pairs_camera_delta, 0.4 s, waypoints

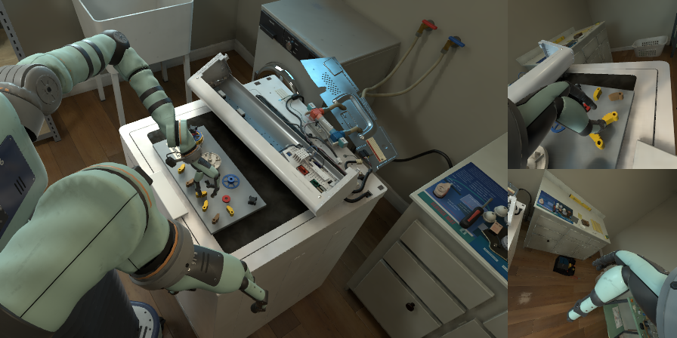R -46 150 440, -11 62 77, 99 14 3, 81, tips 13 -10 103, 18 89 104, 3 90 105. L -141 74 1094, -14 88 46, -99 -13 -4, 14, tips 13 -21 104, 13 -58 105, 5 -37 63. Base. Camera 969, 11 -62 -77

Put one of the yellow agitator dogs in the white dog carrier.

R: position x=+0 y=+0 z=+0 rotation rx=+0.1 ry=+0.0 rz=+0.0 | L: position x=-3 y=+25 z=+12 grip=-6 thumb thumb_x=+0 thumb_y=-5 thumb_z=+0 index index_x=+0 index_y=+4 index_z=+0 middle middle_x=+0 middle_y=+0 middle_z=-1 | base forward=+0 left=+0 turn_left=+0.0
